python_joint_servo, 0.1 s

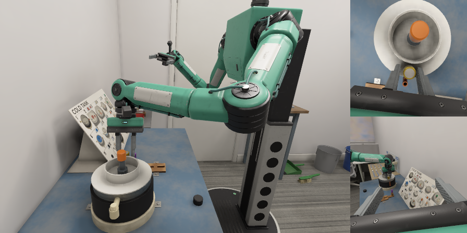R joints 8 27 12 124 -84 69 -52, 515 -223 432, 44 89 -8, 88 -42 21, 110. L joints 45 47 -54 91 -133 100 126, 595 397 150, -2 29 -96, 100 5 0, 33. Torso joints 815. Base. Camera 466 941 471, -5 -95 -32, -100 4 4
right.servo_j([0.144, 0.478, 0.211, 2.166, -1.462, 1.207, -0.906])
right.gripper.move(0.110)
left.servo_j([0.780, 0.819, -0.941, 1.588, -2.314, 1.747, 2.203])
left.gripper.move(0.033)
torso.move(0.815)
base.move(0.000, 0.000, 0.000)

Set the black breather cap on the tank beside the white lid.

right.servo_j([0.144, 0.478, 0.211, 2.167, -1.462, 1.206, -0.905])
left.servo_j([0.793, 0.843, -0.923, 1.638, -2.291, 1.783, 2.213])
